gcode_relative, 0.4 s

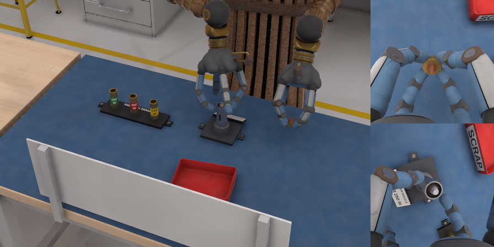R 638 -7 109, 40 17 -90, 39 -92 0, 47, tips 0 -33 179, 144 0 159, 0 33 179, -144 0 159. L 675 212 116, 63 -3 -77, 52 -72 46, 27, tips 0 24 178, 24 1 178, 0 -23 178, -23 0 178. Camera 2093 344 1307, -73 -24 -65, -29 96 -3

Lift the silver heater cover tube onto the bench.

T1 G91 G1 X0.7 Y-1.1 Z0.2 A0.0 B0.0 C0.0 S33.8
T1 M100 (thumb) 0.0 8.2 0.7
T1 M100 (middle) 0.0 -7.9 -0.3
T2 G91 G1 X0.0 Y0.0 Z0.0 A0.0 B0.0 C0.0 S12.6
